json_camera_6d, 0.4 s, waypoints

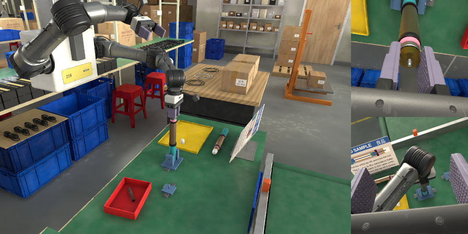R -89 -358 1044, 74 62 -26, -56 35 -75, 94. L -9 -14 1128, -3 90 44, -41 38 -83, 24. Base. Camera 1496, 3 -90 -44
{"right": {"position": [-0.089, -0.358, 1.044], "rotation": [0.377, -0.704, -0.602, -0.559, 0.346, -0.754], "gripper": 0.094}, "left": {"position": [-0.009, -0.014, 1.128], "rotation": [0.910, 0.206, -0.360, -0.414, 0.385, -0.825], "gripper": 0.024}, "base": [0.000, 0.000, 0.000]}

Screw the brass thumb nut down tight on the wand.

{"right": {"position": [-0.089, -0.358, 1.044], "rotation": [0.376, -0.704, -0.603, -0.560, 0.346, -0.753], "gripper": 0.094}, "left": {"position": [-0.009, -0.014, 1.128], "rotation": [0.465, 0.398, -0.791, -0.885, 0.179, -0.430], "gripper": 0.039}, "base": [0.000, 0.000, 0.000]}
